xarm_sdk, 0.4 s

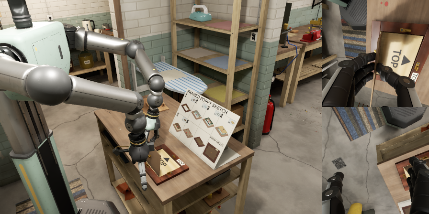R 524 -196 201, -1 0 -100, -36 93 0, 126, tips 0 -75 145, 23 74 147, 0 74 147, -23 74 147. L 493 67 138, -17 -19 -97, 73 63 -25, 0, tips 0 9 144, 23 -6 146, 0 -7 147, -23 -7 146. Base. Camera 751 -869 878, -17 86 -48, 99 16 -5
right.set_servo_cartesian([524.5, -196.2, 200.5, 179.7, -0.3, -158.7])
right.set_gripper_position(850)
right.move_thumb(0.0, -75.3, 145.1)
right.move_index(23.0, 73.6, 146.7)
right.move_middle(0.0, 73.6, 146.7)
right.move_ring(-23.0, 73.6, 146.7)
left.set_servo_cartesian([492.8, 66.6, 137.6, -165.4, 1.9, 131.3])
left.set_gripper_position(0)
left.move_thumb(0.0, 8.6, 144.5)
left.move_index(23.0, -5.8, 146.3)
left.move_middle(0.0, -6.5, 146.8)
left.move_ring(-23.0, -7.3, 146.2)
base.move(0.0, 0.0, 0.0)

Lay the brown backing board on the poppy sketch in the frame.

right.set_servo_cartesian([524.8, -196.2, 200.4, 179.8, -0.4, -158.7])
left.set_servo_cartesian([490.1, 65.4, 137.0, -165.1, 2.0, 132.7])
left.move_thumb(0.0, -3.3, 138.5)
left.move_index(23.0, 3.2, 142.3)
left.move_middle(0.0, 1.5, 142.8)
left.move_ring(-23.0, -0.3, 143.2)
